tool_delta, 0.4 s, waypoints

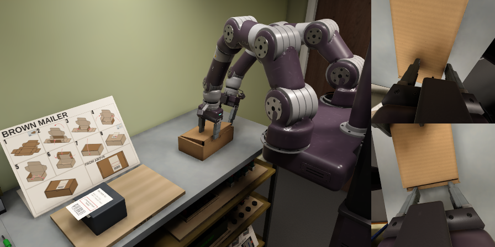R 160 603 1203, -28 91 -31, -74 0 67, 74. L 83 590 1061, -6 100 6, 75 8 -66, 65. Base. Camera 682, -1 46 89, 100 3 0

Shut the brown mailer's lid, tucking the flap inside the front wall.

R497500507499499500500 L500501512493500500499 B500500500
